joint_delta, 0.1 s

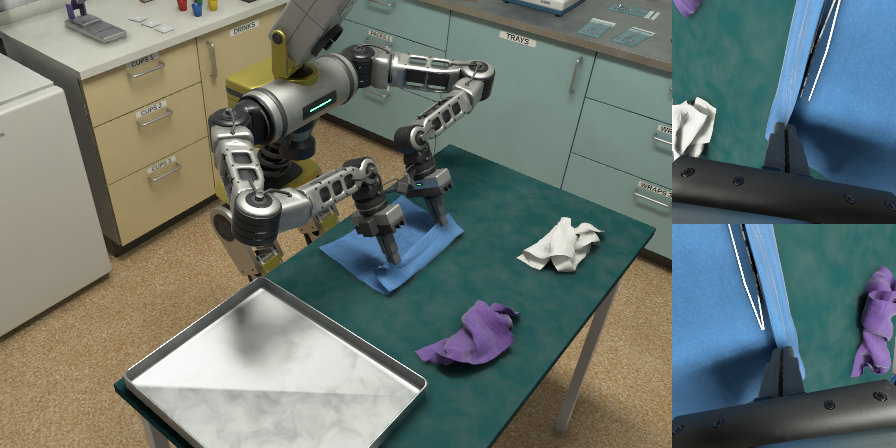R joints 89 38 -99 128 53 -84 5, 414 -106 45, 49 0 -87, 87 -1 49, 2. L joints 88 33 -99 125 53 -85 5, 418 79 44, 50 -1 -87, -87 2 -50, 2. Torso joints 361. Base. Camera 1016 -1039 1003, -50 61 -62, 77 64 1

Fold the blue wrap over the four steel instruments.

R500500500500500500500501 L500500500500500500500501 B500500500
